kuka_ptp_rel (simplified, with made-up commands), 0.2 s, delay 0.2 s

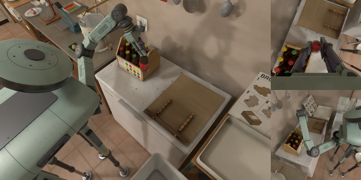R joints -51 103 45 99 56 101 12, 635 -94 324, 10 -49 -87, -98 -20 0, 27. Torso joints 618. Base. Camera 42 -525 945, 44 40 -81, 58 -81 -8

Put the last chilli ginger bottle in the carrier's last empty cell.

PTP_REL {A1 -1.45, A2 0.11, A3 2.71, A4 -3.30, A5 -0.57, A6 0.51, A7 7.11}
GRIP(0.0)
